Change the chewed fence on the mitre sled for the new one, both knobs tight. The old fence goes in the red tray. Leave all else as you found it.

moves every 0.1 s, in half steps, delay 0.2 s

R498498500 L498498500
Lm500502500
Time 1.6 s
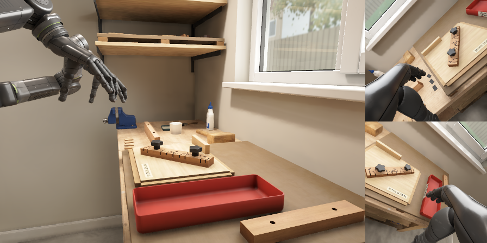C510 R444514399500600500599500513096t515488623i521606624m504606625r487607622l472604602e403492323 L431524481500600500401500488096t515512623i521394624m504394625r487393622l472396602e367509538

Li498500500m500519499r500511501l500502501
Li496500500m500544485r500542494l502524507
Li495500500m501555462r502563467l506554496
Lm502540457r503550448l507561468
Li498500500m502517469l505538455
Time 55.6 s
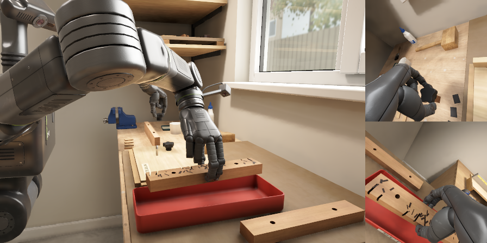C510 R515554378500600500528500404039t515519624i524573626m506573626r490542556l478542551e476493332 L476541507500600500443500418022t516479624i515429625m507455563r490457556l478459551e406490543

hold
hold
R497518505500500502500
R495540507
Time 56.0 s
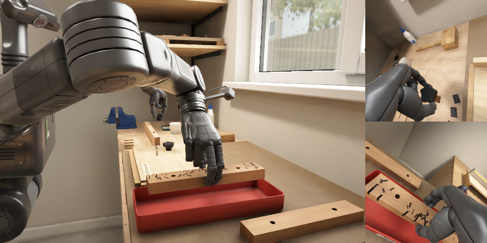C510 R515554378500600500526500403039t515519624i524573626m506573626r490542556l478542551e476493332 L476541507500600500443500418022t516479624i515429625m507455563r490457556l478459551e406490543

R495552507500500502500
R497552503
R496544501
R496532499
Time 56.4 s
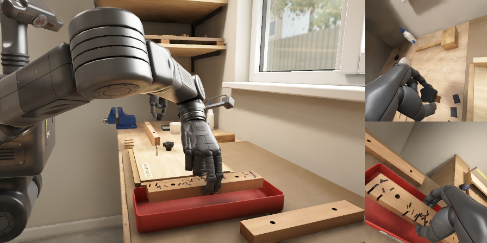C510 R514564379498600500526500403039t515519624i524573626m506573626r490542556l478542551e479497334 L476541507500600500443500418022t516479624i515429625m507455563r490457556l478459551e406490543

R496516501
hold
hold
hold
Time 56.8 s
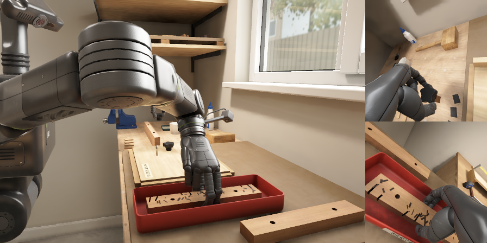C510 R514569379498600500526500403038t515519624i524573626m506573626r490542556l478542551e479499334 L476541507500600500443500418022t516479624i515429625m507455563r490457556l478459551e406490543

Rt502527493i499486497m500486495
R500496498t501510499i500495500m500495499
Rt500499500i500501500m500501500
R498494500t500499500i500501500
R498492500t500499500i500502500m500502500
R498488500t500499500i500502500m500502500
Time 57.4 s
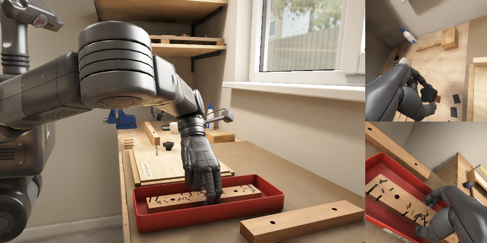C510 R514568379498600500526500403043t515516625i524574626m506575626r490542556l478542551e479499334 L476541507500600500443500418022t516479624i515429625m507455563r490457556l478459551e406490543

R498476500t500495500i500505500m500505500r500499501l500499501e497486503
R498460500r500497503l500500503e495480503
R502438498t500498500r500499506l500499504e489474498
R511428494t500501500r500499505l501497504e486474493
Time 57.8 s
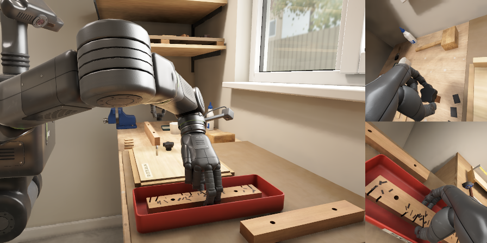C510 R514565379499600500526500403049t515514625i524578626m506578626r490542557l478541552e478497334 L476541507500600500443500418022t516479624i515429625m507455563r490457556l478459551e406490543

R541440481500498500500l501498505
R571464470r500500502
R590484462500498498500r500500502
R595494459500496498500r500500502l500500502
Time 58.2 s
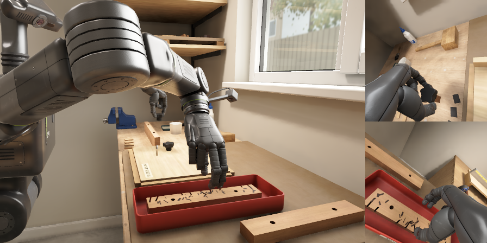C510 R520553376498600500526501404051t515513625i524580626m506580626r490540562l479539557e477493333 L476541507500600500443500418022t516479624i515429625m507455563r490457556l478459551e406490543

R595498459r500500502
R593498459500496498500r500500502
R588498462
R585498465499498496500
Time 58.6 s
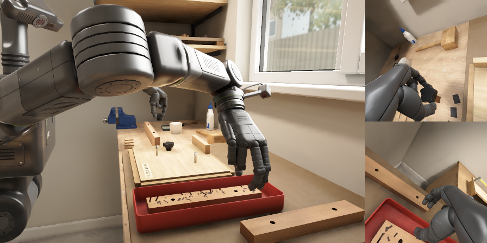C510 R539553368498600500528501404051t515514625i524580626m506580626r490540565l478539560e479495336 L476541507500600500443500418022t516479624i515429625m507455563r490457556l478459551e406490543

R573502470499498496500
R562506474
R543514482500498498500
R527518490500498498500
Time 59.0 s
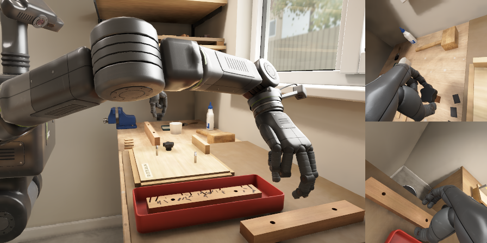C510 R556553361499600500529500404051t515514625i524580626m506580626r490540566l478539560e483498342 L476541507500600500443500418022t516479624i515429625m507455563r490457556l478459551e406490543

R511514495
hold
R498498500
hold
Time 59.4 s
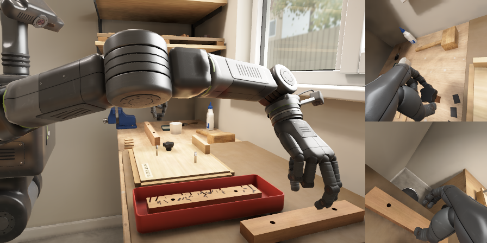C510 R561556359499600500530500405051t515514625i524580626m506580626r490540566l478539560e484500344 L476541507500600500443500418022t516479624i515429625m507455563r490457556l478459551e406490543

hold
hold
hold
R497498503
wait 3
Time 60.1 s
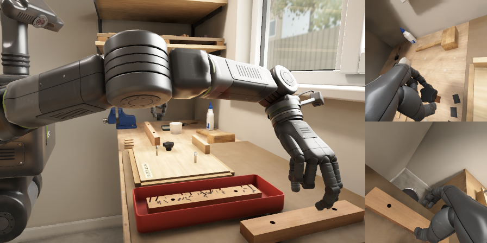C510 R561556359500600500530500405051t515514625i524580626m506580626r490540566l478539560e484500344 L476541507500600500443500418022t516479624i515429625m507455563r490457556l478459551e406490543

R497514503t500498500i500502500m500502500
R497534505t500492500i500508500m500508500
R497548505
R498548502m500505499
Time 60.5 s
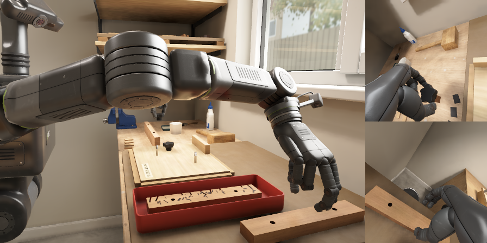C510 R561560360500600500530500405056t515511625i524583626m506583626r490540566l478539560e485501345 L476541507500600500443500418022t516479624i515429625m507455563r490457556l478459551e406490543

R498542500e507514503
R498534500e503510505
R496518501
R496506501
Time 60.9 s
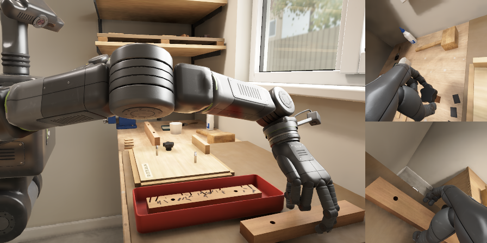C510 R561569360500600500530500405067t515506625i524587626m506588625r490540566l478539560e485504345 L476541507500600500443500418022t516479624i515429625m507455563r490457556l478459551e406490543

hold
hold
Rt500504500i500497500m500495501
hold
R498496500m500495500
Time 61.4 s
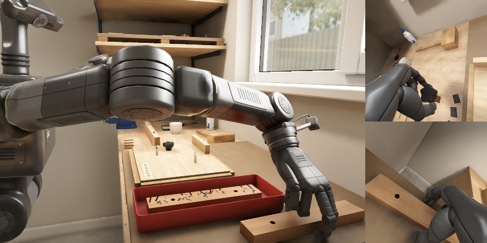C510 R561570360500600500530500405063t516507625i524586626m506585625r490540566l478539560e486505345 L476541507500600500443500418022t516479624i515429625m507455563r490457556l478459551e406490543

Rt499503500i500497500m500495500
Rt499503500i500497500m500494500
Rt500503500i500496500m500495500
Rt500503500i500496500m500494500
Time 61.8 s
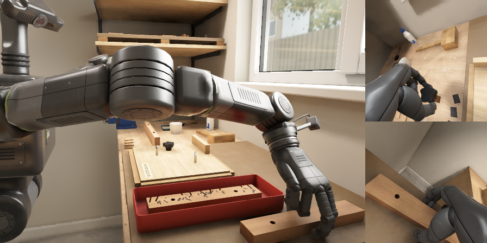C510 R561570360500600500530500405054t515511625i524582626m506578626r490540566l478539560e486505345 L476541507500600500443500418022t516479624i515429625m507455563r490457556l478459551e406490543

Rt500504500i500495500m500494500
Rt500504500i500495500m500494500
Rt500504500i500494500m500500499
Rt500500499i500493500
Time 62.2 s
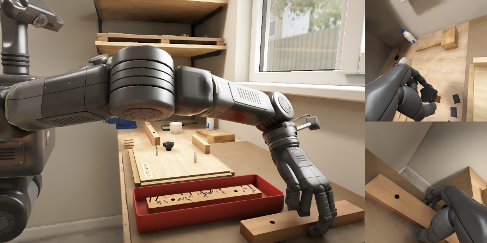C510 R561570360500600500530500405045t515515625i524577626m506573626r490540566l478539560e486505345 L476541507500600500443500418022t516479624i515429625m507455563r490457556l478459551e406490543

Ri500493500
Rt500501500i500498499
Rt501514498i499494498m500495499r500500499l501500499
Rt502526495i498490497m499489497r500500497l501500497
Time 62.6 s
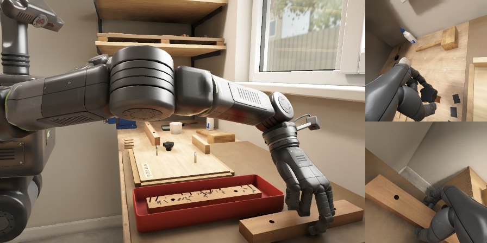C510 R561570360500600500530500405044t515514624i524572626m506574625r490540566l478539560e486505345 L476541507500600500443500418022t516479624i515429625m507455563r490457556l478459551e406490543

Rt503532492i498485496m499486496
R498484500i498484496r500500497l501500497
R498460500i498483496r500500497l501500497
R495430505500494498500m500487496r500500497
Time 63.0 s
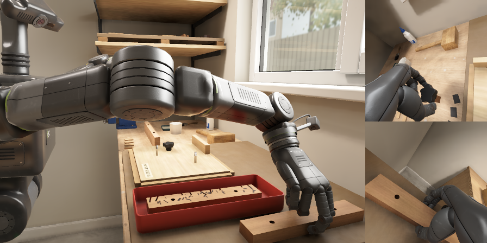C510 R561569360500600500530500405039t515518624i524572625m506572625r490540563l479539557e486505345 L476541507500600500443500418022t516479624i515429625m507455563r490457556l478459551e406490543

R490408510500486498500r500500497l500500498
R476410532500470500500r500501497l500500498
R459432558500452500500
R444460582500436500500t502531492i499484496r500501498l500501498
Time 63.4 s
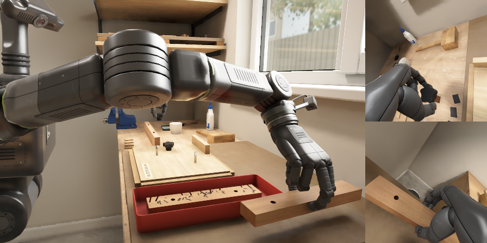C510 R559554362500600500540500408039t515518624i523572625m506572625r490540559l479539554e483498342 L476541507500600500443500418022t516479624i515429625m507455563r490457556l478459551e406490543

R438482591500432500500
R436494594500432500500
R437498596500432502500r499501499l500501499e486490481
R437496596500432502500e489490488
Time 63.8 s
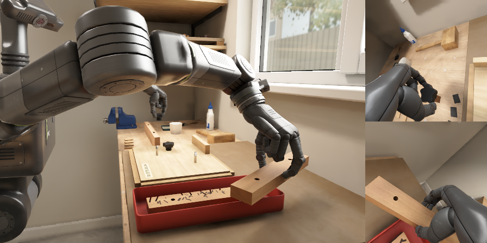C510 R546550382501600500580499440039t515518624i524571625m506572625r491541557l479540552e478494335 L476541507500600500443500418022t516479624i515429625m507455563r490457556l478459551e406490543

R437496596500432502500e492492492
R436496594502434500500r500502499l500501499e497498497
R438496593502434500500e500498502
R438496593500432500500e503500503
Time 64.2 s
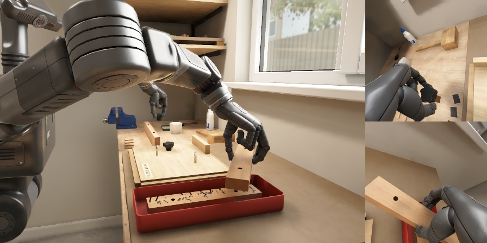C510 R536550399500600500597500478039t515518624i524571625m506572625r490542556l478541551e476492333 L476541507500600500443500418022t516479624i515429625m507455563r490457556l478459551e406490543

R438496593500432502500e507500513
R436498594500432502500e508496519
R436496594502432502500
R436496594502432500500
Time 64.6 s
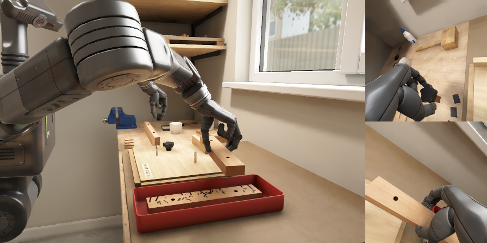C510 R522550420500600499595500531039t515518624i524571625m506572625r490543556l478542551e478492336 L476541507500600500443500418022t516479624i515429625m507455563r490457556l478459551e406490543

R438496593502434500500
R438498593500434500500
R441496588500436502500
R446496579502446502500e517500550
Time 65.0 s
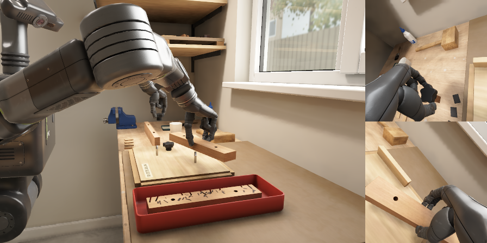C510 R509550439500600499571500571039t515518624i524571625m506572625r490543556l478542551e481492343 L476541507500600500443500418022t516479624i515429625m507455563r490457556l478459551e406490543

R454498569502458500500
R463502555502472500500
R470506541
R481504527
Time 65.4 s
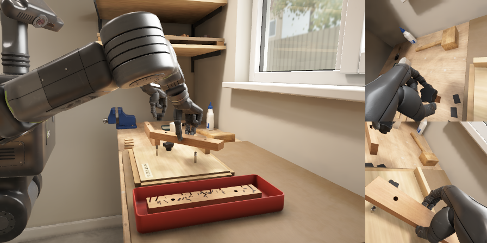C510 R502550452500600500550500586039t515518624i524571625m506572625r490543556l478542551e484493352 L476541507500600500443500418022t516479624i515429625m507455563r490457556l478459551e406490543

R488502513
hold
Lt502487498
hold
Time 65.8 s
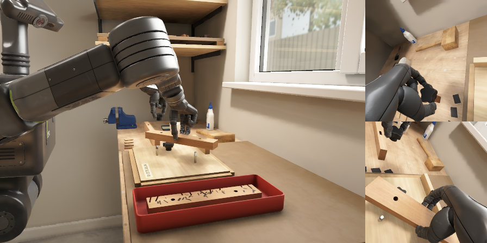C510 R499551455500600500549500587039t515518624i524571625m506572625r490543556l478542551e485493355 L476541507500600500443500418022t516479624i515429625m507455563r490457556l478459551e406490543

hold
hold
R499496496
hold
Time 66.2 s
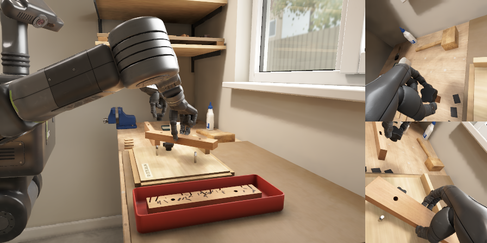C510 R499551455500600500549500587039t515518624i524571625m506572625r490543556l478542551e485493355 L476541507500600500443500418022t517479624i515429625m507455563r490457556l478459551e406490543

R499496496
hold
hold
hold
Rt504530492m499486495l501498502 Lt500486497
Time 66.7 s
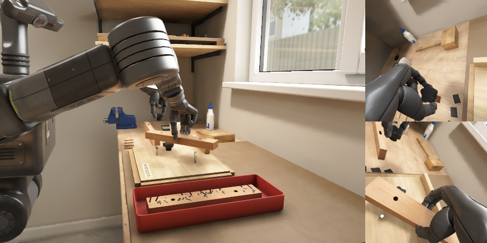C510 R499551455500600500549500587039t515518624i524571625m506572625r490543556l478542551e485493355 L476541507500600500443500418022t517479624i515429625m507455563r490457556l478459551e406490543

hold
Rl501498502
Rt502531492l501498502
Rl502498502
hold
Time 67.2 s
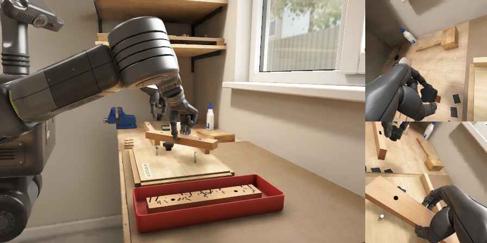C510 R499551455500600500550500587039t515518624i524571625m506572625r490543556l479539553e485493355 L476541507500600500443500418022t516479624i515429625m507455563r490457556l478459551e406490543

hold
R498498498
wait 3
R491494488
R484494475500500498500
R481494467499502496500
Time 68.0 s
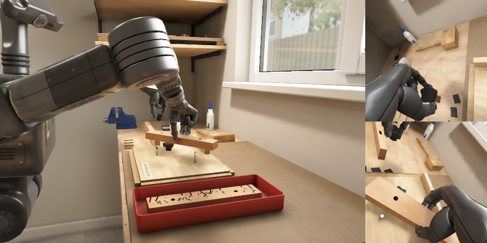C510 R499551454500600500549500587039t515518624i524571625m506572625r490543556l480538554e485493354 L476541507500600500443500418022t516479624i515429625m507455563r490457556l478459551e406490543

R481498467
R487506478
R491516488
R495518497
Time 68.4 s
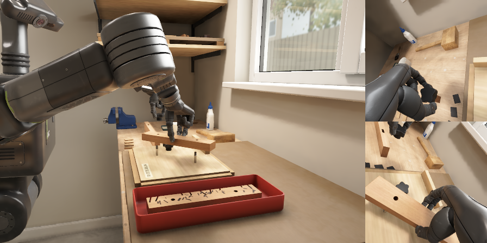C510 R496552448502600500550499586039t515518624i524571625m506572625r490543556l480538554e483493349 L476541507500600500443500418022t516479624i515429625m507455563r490457556l478459551e406490543

R498516498
hold
Lt499486497
hold
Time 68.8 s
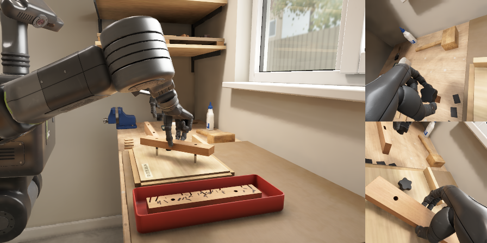C510 R495555448501600500550499587039t515518624i524571625m506572625r490543556l480538554e484494349 L476542507500600500443500418022t516479624i515429625m507455563r490457556l478459551e406490543

hold
R498500500e499494504
R498506500500500498500
R498508498
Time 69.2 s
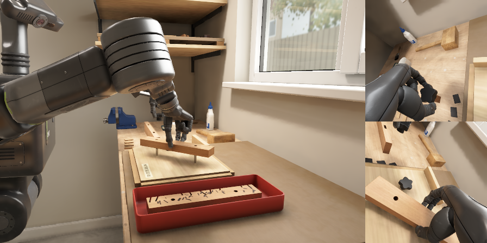C510 R495555448501600500550499586039t515518624i524571625m506572625r490543556l480538554e484494349 L476541507500600500443500418022t515479624i515429625m507455563r490457556l478459551e406490543

R498508498
R500506498
R500506498
hold
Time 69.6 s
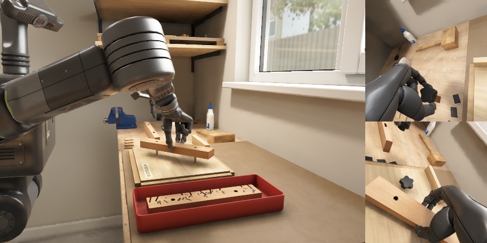C510 R495557448502600500550499587039t515518624i524571625m506572625r490543556l480538554e484495349 L476541507500600500443500418022t515479624i515429625m507455563r490457556l478459551e406490543

Lt502487498
hold
hold
R498504500
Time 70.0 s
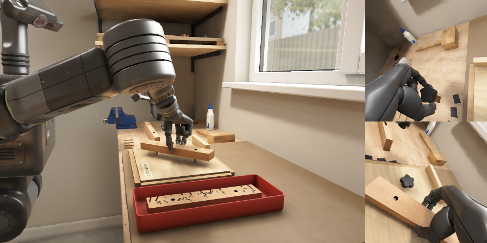C510 R496558448502600500550499587039t515518624i524571625m506572625r490543556l480538554e484495349 L476541507500600500443500418022t515479624i515429625m507455563r490457556l478459551e406490543

R498512500502500500500
R498516498
R498516498
R498514498
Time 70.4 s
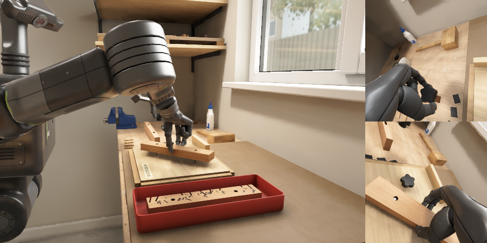C510 R496560448502600500550499586039t515518624i524571625m506572625r490543556l480538554e485496349 L476541507500600500443500418022t516479624i515429625m507455563r490457556l478459551e406490543

R498514500
R498506500500500502500
hold
R498500498500500500500
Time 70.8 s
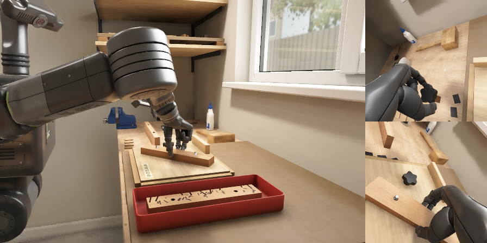C510 R496564448502600500550499586039t515518624i524571625m506572625r490543556l480538554e485498349 L476541507500600500443500418022t516479624i515429625m507455563r490457556l478459551e406490543

hold
hold
hold
Rt501516497i499492498m500493498l499500500
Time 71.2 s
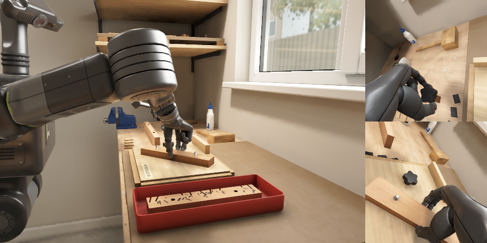C510 R495563448502600500550499586043t515515624i524573626m506573625r490543556l479538554e485498349 L476541507500600500443500418022t516479624i515429625m507455563r490457556l478459551e406490543

R498498498t500501500i500499500m500499500l500500501
R498496498t500499500i500501500m500501500l501500500
Rt500499500i500502500m500502500l501500500
R498494498t500499500i500502500m500502500
R498488498t500498500i500503500m500503500
R498474500t500494500i500508500m500508500r500498503l500500502
R500458498t500492500i500511500m500510500r500497504 L499498496
R501434494t500495500r500498506l500501504 L508498480
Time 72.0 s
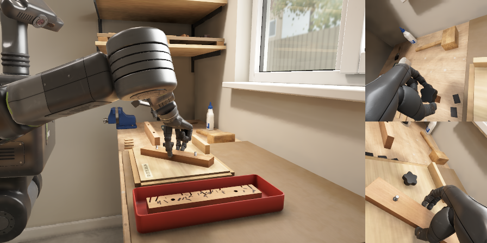C510 R495561448502600500550499587049t515513625i524577626m506577625r490543557l479538554e485497349 L476541507500600500443500418022t516479624i515429625m507455563r490457556l478459551e406490543

R501418485500502500500e480462482 L519498457
R507418458500506500500l500501503e472468457 L532498432
R513434428500512500500r500500502e467486433 L541496415
R520458402500516502500r500500502e461504414 L547496404
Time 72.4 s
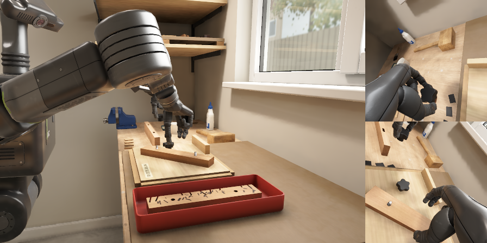C510 R496547445502600500552499586062t515508625i524585626m506585625r490541562l479539558e481491345 L480542500500600500443500418022t516479624i515429625m507455563r490457556l478459551e413489538

R520478393500516502500r500500502e458518409 L546496402
R519488391500516500500r500500502e454526410 L546498402
R519488391498518500500 L547498404
R519490391498518500500 L547498404t500486497
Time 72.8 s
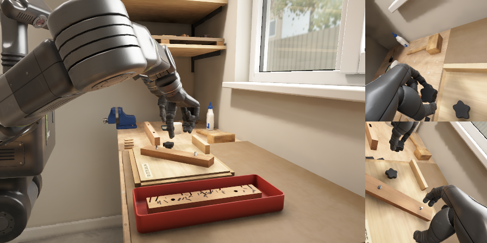C510 R500541424501600501561498579062t515508624i524585626m506585625r490540565l479539559e472494326 L490541480500600501443500418022t516479624i515429625m507455563r490457556l478459551e428487523

R519490391498518500500 L547498406
R520488393498518500500 L545498406e545502406
R520488393498518502500 L545498406498502498500e542508403
R520486393500516500500 L544498409e542528409
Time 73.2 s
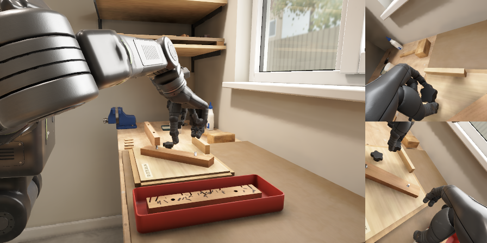C510 R505539399501600500572499570062t515508624i524585626m506585625r490540566l479539559e462502311 L501541458500600501443500418022t515479624i515429625m507455563r490457556l478459551e439487504

R518488396500516500500 L541500417e536534412
R519488398498518500500 L536508429
R518490404498516500500 L526516443
R517488417498514500500 L517526464
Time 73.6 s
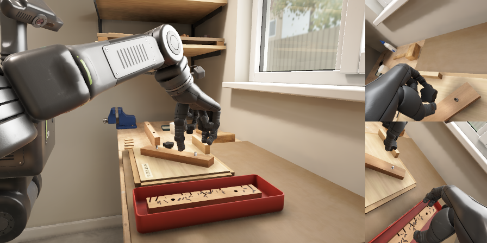C510 R509538380500600501579499562062t515508624i524585626m506585625r490540566l479539559e450512301 L509542443500600500443500418022t515479624i515429625m507455563r490457556l478459551e446493487

R511490430498512500500 L507530484
R508492445500510500500 L502520498
R507494458500508500500 L498506500
R503496477
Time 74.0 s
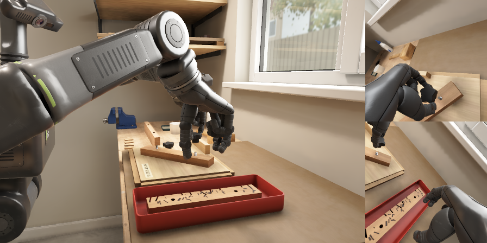C510 R512536365500600501584500555062t515508624i524585626m506585625r490540566l479539559e444517297 L511548438500600500443500418022t515479624i515429625m507455563r490457556l478459551e448496481

R500496492
hold
hold
hold
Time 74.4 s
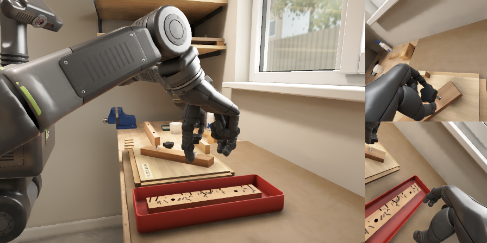C510 R513536361500600500585500553062t515508624i524585626m506585625r490540566l479539559e443518297 L511548438500600500443500418022t515479624i515429625m507455563r490457556l478459551e448497481

hold
R497496503 L497496503
R497496505 L497496505
hold
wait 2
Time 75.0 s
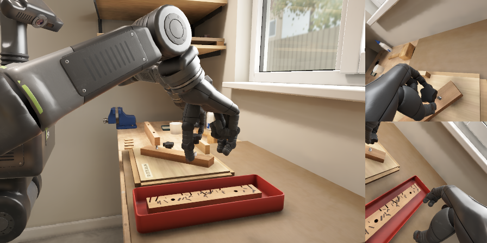C510 R513536362500600500585500553062t515508624i524585626m506585625r490540566l479539559e443518297 L511548438500600500443500418022t515479624i515429625m507455563r490457556l478459551e448496482

hold
L498502500
L498508500
L496510501
L496510501
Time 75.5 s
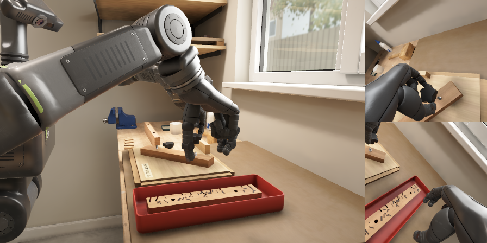C510 R513536362500600500585500553062t515508624i524585626m506585625r490540566l479539559e443518297 L511548438500600500443500418022t515479624i515429625m507455563r490457556l478459551e448497482

L497510503e508520498
L498510502e508524498
L498510502500500500500
L498510500
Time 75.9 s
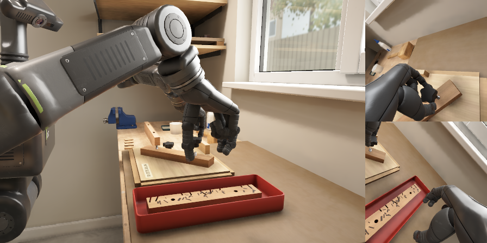C510 R513536362500600500585500553062t515508624i524585626m506585625r490540566l479539559e443518297 L511551438500600500443500418022t515479624i515429625m507455563r490457556l478459551e449500482

L496508501
L496510501
L497510503
L498510500
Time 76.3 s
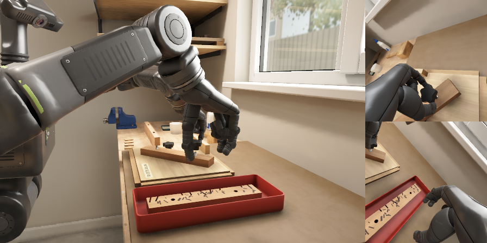C510 R513536362500600500585500553062t515508624i524585626m506585625r490540566l479539559e443518297 L511553438500600500443500418022t515479624i515429625m507455563r490457556l478459551e450502482

L498510500
L498510500
L496508501
L497508503
